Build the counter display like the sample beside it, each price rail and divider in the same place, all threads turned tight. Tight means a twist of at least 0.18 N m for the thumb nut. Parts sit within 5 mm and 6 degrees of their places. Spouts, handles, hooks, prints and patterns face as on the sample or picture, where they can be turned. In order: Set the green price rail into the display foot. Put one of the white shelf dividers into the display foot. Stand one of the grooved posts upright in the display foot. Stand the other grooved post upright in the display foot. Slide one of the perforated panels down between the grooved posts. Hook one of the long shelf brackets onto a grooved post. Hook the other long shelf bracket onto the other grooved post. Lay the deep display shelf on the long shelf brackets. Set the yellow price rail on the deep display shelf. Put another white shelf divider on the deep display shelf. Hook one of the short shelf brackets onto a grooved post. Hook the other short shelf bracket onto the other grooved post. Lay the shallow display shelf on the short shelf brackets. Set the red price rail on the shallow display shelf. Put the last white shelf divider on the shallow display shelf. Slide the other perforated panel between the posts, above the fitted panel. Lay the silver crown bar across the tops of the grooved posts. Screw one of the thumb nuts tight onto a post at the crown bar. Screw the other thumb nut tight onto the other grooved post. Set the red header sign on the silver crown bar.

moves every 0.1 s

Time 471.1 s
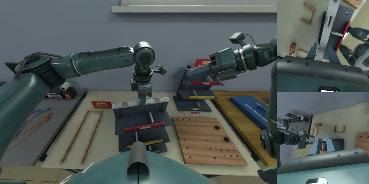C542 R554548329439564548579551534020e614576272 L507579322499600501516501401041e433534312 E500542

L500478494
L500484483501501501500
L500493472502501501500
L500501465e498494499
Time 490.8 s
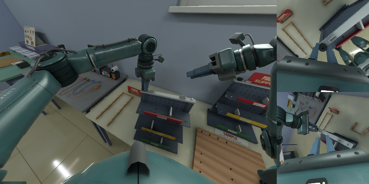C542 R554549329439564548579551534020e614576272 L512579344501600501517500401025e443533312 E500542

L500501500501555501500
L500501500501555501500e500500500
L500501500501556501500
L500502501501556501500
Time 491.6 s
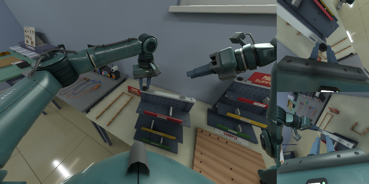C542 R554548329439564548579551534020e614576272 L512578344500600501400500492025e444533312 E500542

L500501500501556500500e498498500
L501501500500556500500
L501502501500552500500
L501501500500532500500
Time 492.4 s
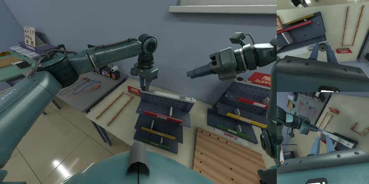C542 R554548329439564548579551534020e614576272 L511578344500600501433499575025e444533312 E500542

L501501500500499500508
L500501501500499499500
hold
L500499500500496500500
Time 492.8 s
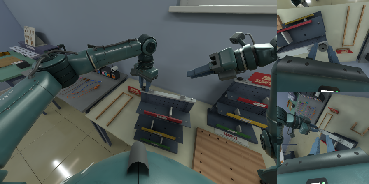C542 R554548329439564548579551534020e614576272 L512579344501600501433500574033e443534312 E500542

L501499500500476500500
L501499500500455499500e500498500
L500500500500445499500
L499500500499443499500
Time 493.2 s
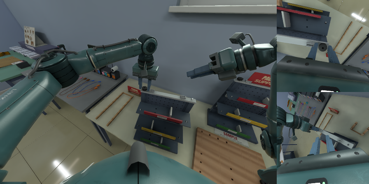C542 R554548329439564548579551534020e614576272 L512579344501600501404500527033e443533312 E500542

L500500500499443499500e500499500
L500500500500443499500
L500499500500443500500
L500500500499442500500e500498499
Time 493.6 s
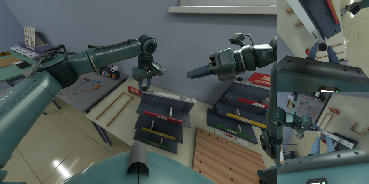C542 R554549329439564548580550534020e614577272 L512579344500600501416501445033e443534312 E500542

L500500500500442499500
L500499500500443499500
L500499500499443499500
L500500500499443499500e500498500
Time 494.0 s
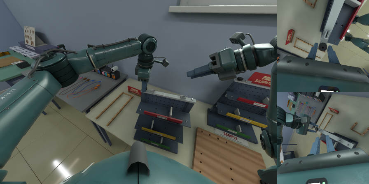C542 R554548329439564548579551534020e614576272 L512578344501600501487501401033e444533312 E500542

L500500500500443499500
L500500500500443500500
L500501499499443499500e500499500
L500500500500442499500
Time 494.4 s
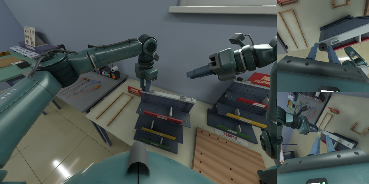C542 R554549329439564548579551534020e614577272 L512579344501600501567500425033e443533312 E500542

L500499500500442499500
L501500500499443499500e502497500
L500501500499443499500
L500500500500443499500
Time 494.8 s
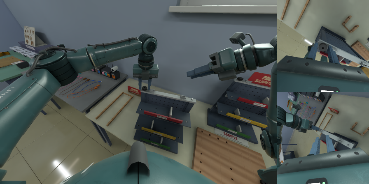C542 R554548329439564548579551534020e614576272 L512578344500600501600499502033e443531312 E500542

L500499500500443499500
L500500500500443499500e500498500
L500500500500443499500
L500500500499443499500
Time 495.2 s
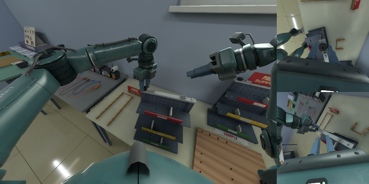C542 R554548329439564548579551534020e614576272 L512578344501600501564499577033e443531312 E500542

L500500500499442499500e501497500
L500500500500446499488
L500499500500467500500
L500500500500488500500
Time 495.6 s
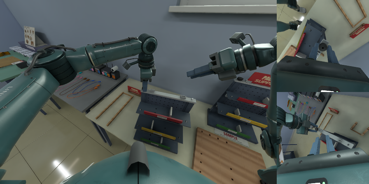C542 R554548329439564548579551534020e614576272 L512578344501600501498499600025e443530312 E500542

hold
L500500500500504500500
L500500500500524500495
L500501500500546501500
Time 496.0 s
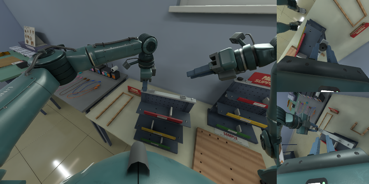C542 R554548329439564548579551534020e614576272 L512578344501600501511499599025e443531312 E500542

L500501500500555501500
L500501500500557501500e500500500
L500501500500557501500
L500501500500558501500
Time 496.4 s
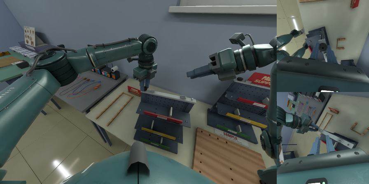C542 R554549329439564548579551534020e614577272 L512578344501600501581499558025e443532312 E500542

L500501500500557501500e501500500
L500501500500557501500
L499501500501558501500
L499501500501558501500
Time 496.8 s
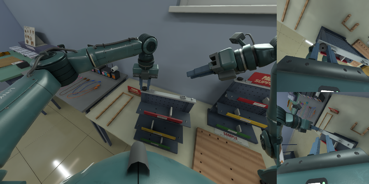C542 R554548329439564548579551534020e614576272 L512578344501600501597500476025e444532312 E500542

L500501500500557501500e498499499
L500501500500557501500
L500501500501557501500
L500501500501558501500
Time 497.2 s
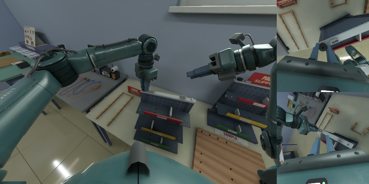C542 R554549329439564548579551534020e614577272 L512579344500600501546501411025e444533312 E500542

L500501500500558501500e498500499
L500501500500557501500
L500501500501557501500
L500501500501557500500
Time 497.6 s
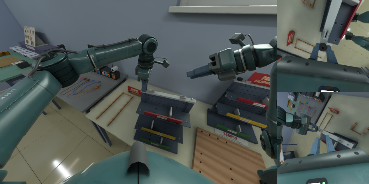C542 R554549329439564548579551534020e614577272 L512579344500600501462501407025e444533312 E500542

L500501500500557500500e499499500
L500501500500558501500
L500501500501558500500
L500501500500557500500
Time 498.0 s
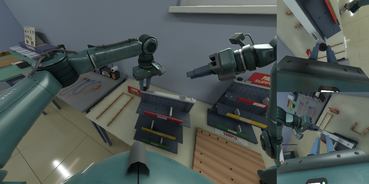C542 R554549329439564548579551534020e614576272 L512579344500600501405501468025e444533312 E500542

L500501501500557501500
L500501500500557500500e499499500
L500501500500558500500
L500501500500554500500
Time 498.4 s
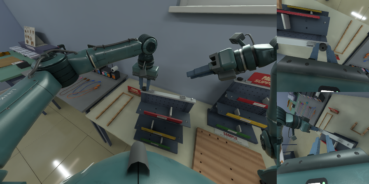C542 R554548329439564548579551534020e614576272 L512578344500600501414500551025e444533313 E500542

L500501500500533500500
L501500500500512500500
hold
hold
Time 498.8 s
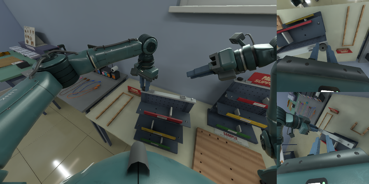C542 R554548329439564548579551534020e614576272 L512578344500600501433499574025e444534312 E500542

L500500500500500500510
L500500500500500500508
hold
hold
